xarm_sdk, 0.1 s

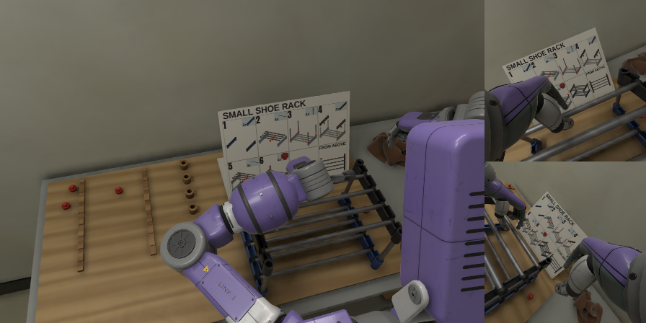R 483 -216 311, 0 0 -100, 91 42 0, 22, tips 15 21 124, 15 73 126, 7 44 74, -10 40 66. L 496 16 213, 0 -26 -97, -100 0 0, 11, tips 15 -29 124, 15 -66 126, 6 -44 71, -10 -40 65. Base. Camera 18 352 982, 60 -19 -77, -26 -96 3
right.set_servo_cartesian([482.6, -216.0, 311.3, -179.9, 0.2, 114.9])
right.set_gripper_position(196)
right.move_thumb(15.0, 21.0, 124.5)
right.move_index(15.3, 72.6, 125.6)
right.move_middle(6.5, 43.7, 74.3)
right.move_ring(-10.1, 40.1, 65.7)
left.set_servo_cartesian([496.3, 15.5, 212.6, 179.9, -14.9, -89.8])
left.set_gripper_position(99)
left.move_thumb(15.0, -28.8, 124.2)
left.move_index(14.9, -66.0, 125.8)
left.move_middle(6.1, -44.0, 70.9)
left.move_ring(-10.1, -39.8, 65.1)
base.move(0.0, 0.0, 0.0)

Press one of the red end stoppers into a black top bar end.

right.set_servo_cartesian([482.7, -216.1, 283.4, -179.9, 0.2, 114.7])
right.move_thumb(15.2, 20.8, 124.5)
right.move_index(15.2, 72.7, 125.6)
right.move_middle(6.4, 43.0, 73.7)
right.move_ring(-10.0, 39.8, 65.7)
left.set_servo_cartesian([493.5, 20.8, 228.7, 180.4, -13.3, -91.7])
left.set_gripper_position(96)
left.move_thumb(15.0, -28.6, 124.2)
left.move_index(14.7, -65.6, 125.7)
left.move_middle(6.4, -43.6, 72.3)
left.move_ring(-10.0, -39.8, 65.3)
